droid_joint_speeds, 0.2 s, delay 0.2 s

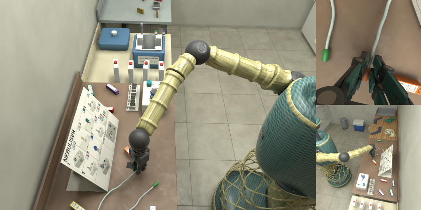R joints 110 0 63 80 115 66 18, 751 240 51, 2 3 -100, 80 -60 0, 14. Torso joints 556. Base. Camera 574 826 1192, 11 -65 -75, -98 -19 2

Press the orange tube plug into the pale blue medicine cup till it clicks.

[0.47, 0.36, 0.02, 0.59, -0.32, -0.71, 0.62, 0.93, 0.003, 0.000, 0.000, 0.00]
